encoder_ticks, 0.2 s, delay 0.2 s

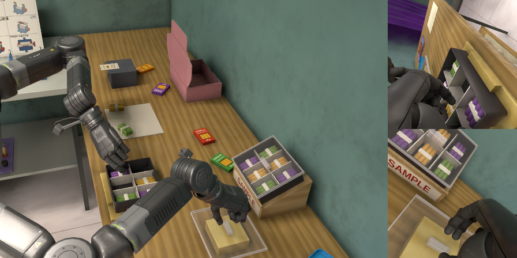R joints 95 51 -77 84 -115 66 -146, 652 -299 81, 4 0 -100, 100 4 4, 26, tips 15 26 125, 24 67 126, 7 67 125, -10 40 66, -22 39 60. L joints 102 37 -93 130 54 -52 8, 426 -6 66, 52 -1 -85, -3 100 -3, 23, tips 14 -21 124, 16 -73 125, 7 -44 74, -10 -41 66, -21 -39 59. Torso joints 188. Base. Camera 332 -930 853, 26 77 -58, 95 -29 4
3125,2623,1170,3006,743,2795,386,26,15,26,125,24,67,126,7,67,125,-10,40,66,-22,39,60,3208,2470,984,3530,2664,1459,2140,23,14,-21,124,16,-73,125,7,-44,74,-10,-41,66,-21,-39,59,188,0,0,2048

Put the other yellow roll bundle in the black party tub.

3125,2623,1170,3006,743,2795,386,26,15,26,125,23,67,125,7,67,125,-10,40,66,-22,39,60,3247,2481,983,3509,2808,1434,2093,24,15,-20,124,16,-74,125,7,-44,74,-10,-41,66,-21,-39,59,188,0,0,2048
